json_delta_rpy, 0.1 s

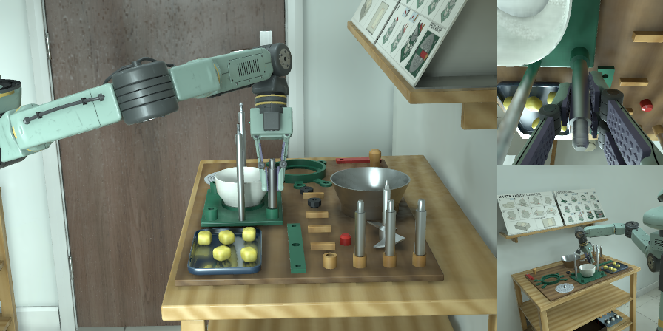R 754 68 99, -1 -37 -93, 100 0 -1, 17. Base. Camera 741 -1438 589, -2 96 -29, 100 1 -3

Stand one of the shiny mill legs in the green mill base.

{"arm": {"grip": 0.00}}
